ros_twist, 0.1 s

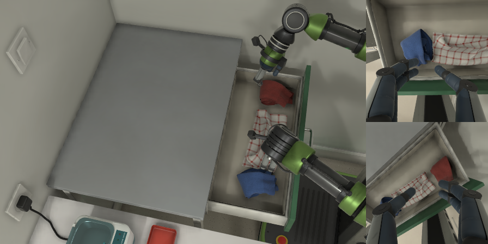R 342 -201 214, 7 -7 -100, -48 -87 3, 46, tips 0 -32 145, 12 31 147, -12 31 147. L 279 55 147, 8 1 -100, -7 -100 -2, 32, tips 0 24 145, 12 -25 147, -12 -24 146. Base. Camera 304 627 1277, 20 -48 -85, -96 -28 -7

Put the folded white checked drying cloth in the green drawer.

right_twist: {linear: {x: 0.000, y: 0.000, z: 0.000}, angular: {x: 0.00, y: 0.00, z: 0.00}}
right_gripper: {position: 0.045}
right_thumb: {thumb_x: 0.000, thumb_y: 0.000, thumb_z: 0.000}
right_index: {index_x: 0.000, index_y: 0.000, index_z: 0.000}
right_middle: {middle_x: 0.000, middle_y: 0.000, middle_z: 0.000}
left_twist: {linear: {x: 0.094, y: -0.070, z: -0.129}, angular: {x: -0.01, y: 0.10, z: -0.01}}
left_gripper: {position: 0.034}
left_thumb: {thumb_x: 0.000, thumb_y: 0.000, thumb_z: 0.000}
left_index: {index_x: 0.000, index_y: 0.000, index_z: 0.000}
left_middle: {middle_x: 0.000, middle_y: 0.000, middle_z: 0.000}
cmd_vel: {linear: {x: 0.000, y: 0.000}, angular: {z: 0.00}}
